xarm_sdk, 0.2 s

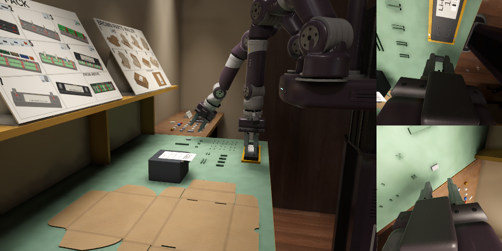R 521 -366 72, 53 -16 -83, 83 -11 55, 41. L 240 -44 63, 0 0 -100, -100 5 0, 23. Base. Camera 225 1053 384, 23 -95 -21, -97 -23 1
right.set_servo_cartesian([520.8, -365.9, 72.1, 146.3, 4.2, 79.7])
right.set_gripper_position(369)
left.set_servo_cartesian([239.6, -43.8, 62.8, 179.8, 0.2, -92.8])
left.set_gripper_position(205)
base.move(0.0, 0.0, 0.0)

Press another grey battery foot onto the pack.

right.set_servo_cartesian([511.0, -360.9, 66.1, 153.7, -2.5, 63.9])
left.set_servo_cartesian([240.3, -45.9, 62.7, 179.8, 0.3, -92.8])
left.set_gripper_position(120)
